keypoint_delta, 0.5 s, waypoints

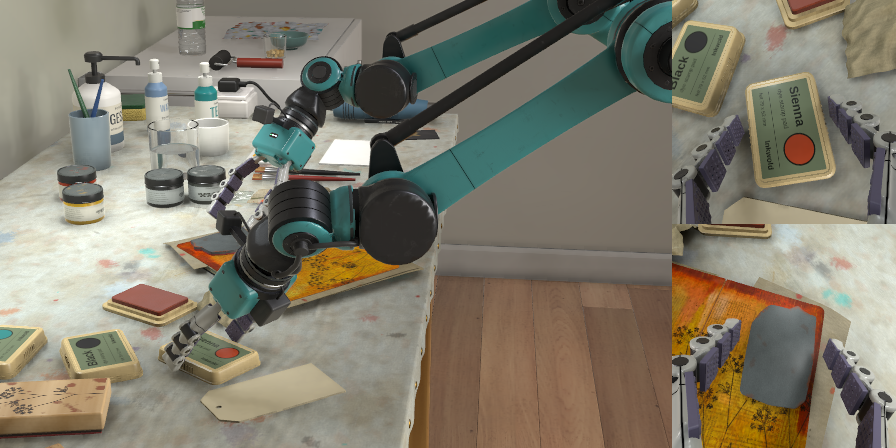R -158 556 1593, -54 71 -45, -64 0 77, 87. L -162 588 1218, -47 77 42, 67 0 75, 89. Camera 608, 0 34 94, 100 1 0

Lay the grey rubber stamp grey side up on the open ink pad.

R500500500 L500482502503501503497501496
